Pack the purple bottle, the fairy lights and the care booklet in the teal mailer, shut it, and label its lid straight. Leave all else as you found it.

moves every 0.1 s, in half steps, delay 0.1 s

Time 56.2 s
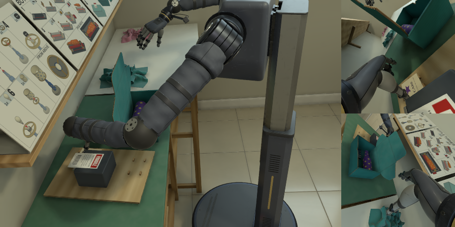C536 R464658616460591495442471424096t515488623i521606624m504606625r487607622l472604602e573615649 L404702499474594521477515404071t515512623i515395624m506457574r490460566l479461559e470638423

L485518507496500495500i500511501
L484518505492500493500t500492500i500512496
L484518500491502492500i500511491
L488518494490502490500t500500497i500506493
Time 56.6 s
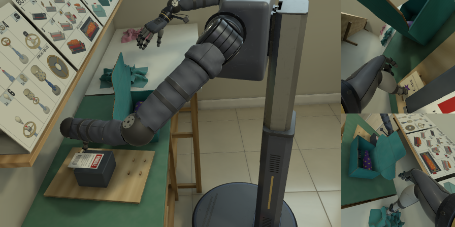C536 R464658616460591495442471424096t515488623i521606624m504606625r487607622l472604602e573615649 L401706500478596518478513403047t515496625i515411623m506457575r490460566l479461559e467639428

L488514489488500492500t500497495i500503494
L489514486488500492500t500495493
L490514485490502490500t500496493
L490514485488502489500t500497495
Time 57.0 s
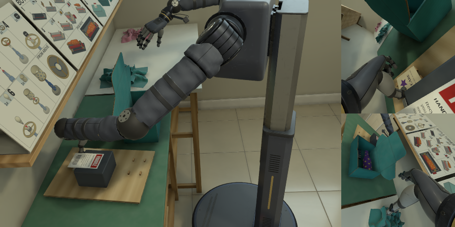C536 R464658616460591495442471424096t515488623i521606624m504606625r487607622l472604602e573615649 L399710497485598510477507403040t516492619i515417615m506457575r490460566l479461559e463638435

L490512485487502490500t500497500i500504499m500500499r500500499
L492510483488500492500t500500499i500500499m500499500r500499500
L497506490t500500498i500499500r500499500
L499502496r500500501
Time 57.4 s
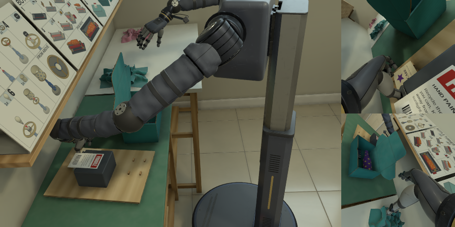C536 R464658616460591495442471424096t515488623i521606624m504606625r487607622l472604602e573615649 L397712493492600502477500403037t516489616i515418614m506456574r490459566l479461559e460637441

hold
Lm500501500
Lt499500500
L500506500
L500514500
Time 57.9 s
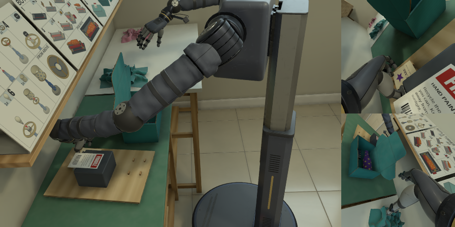C536 R464658616460591495442471424096t515488623i521606624m504606625r487607622l472604602e573615649 L397712493492600502477500403037t516489614i515417615m506457575r490460567l479461559e460637442

L501514502
L500508500t500498496i500503496
L500506500t500498500i500503500r500500499
L500504500t501494499i501506499m500500497r500500497l500499498
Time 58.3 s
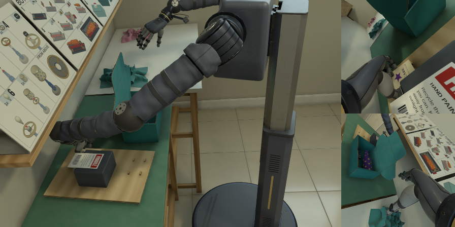C536 R464658616460591495442471424096t515488623i521606624m504606625r487607622l472604602e573615649 L397715493492600502477500403036t515489613i515418614m506457574r490460567l479461559e460638444

L500504500t501497498i500500499m500499500r500500499l500500501
Lt500495499i500504498m500500499r500500499l500500499
Lm500500499r500500499
L500504500t500496500m500500497r500499498l500499498
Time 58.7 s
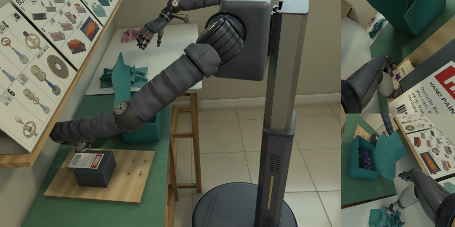C536 R464658616460591495442470424096t515488623i521606624m504606625r487607622l472604602e573615649 L397715493491600502477500403033t515487611i515420612m506456573r490460565l479461559e460638444

Lr500499498l500499498
Lm500500498
Lr500500499
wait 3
L500502500
L500500500
hold
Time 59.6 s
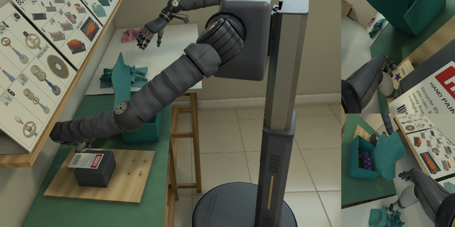C536 R464658616460591495442470424096t515488623i521606624m504606625r487607622l472604602e573615649 L397715493491600502477500403033t515487611i515420612m506456570r490459562l478460556e460638444

L500498500
L500496500
L500494500i501505498m500500499r500500499l501500499
L500492500t501495499
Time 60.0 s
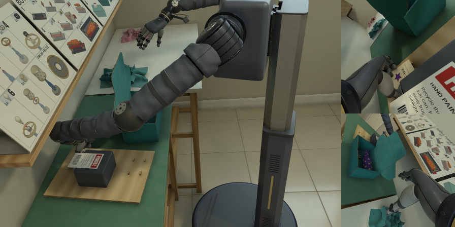C536 R464658616460591495442471424096t515488623i521606624m504606625r487607622l472604602e573615649 L397715493492600502477500403033t515486612i515420612m506456570r490459562l478460556e460638444

L500488500t501494499i501506499m500500498r500500498l500500499
L502486499t501492499i501507499r500499498l500500499
L502490499t500492498m500500498l500500498
Lt500491498i501508498r500499498
